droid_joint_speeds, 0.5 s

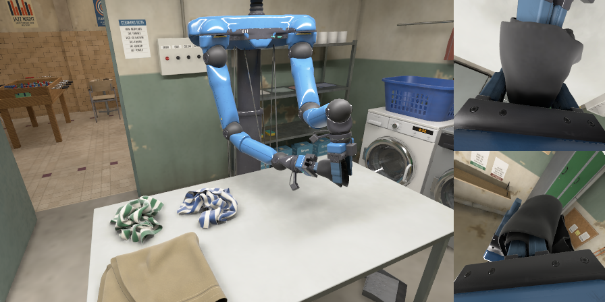R joints -26 14 74 150 -13 168, 661 91 1043, 84 52 16, -31 68 -66, 8. L joints -13 44 69 -8 -105 42, 687 112 1035, 17 11 -98, -53 85 0, 66. Torso joints 737. Base. Camera 1395 -415 1476, -91 16 -39, 19 98 -3

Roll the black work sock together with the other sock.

[0.00, 0.00, 0.00, 0.00, 0.00, 0.00, 1.00, 0.00, 0.00, 0.00, 0.00, 0.00, 0.00, 0.39, 0.000, 0.000, 0.000, 0.000]
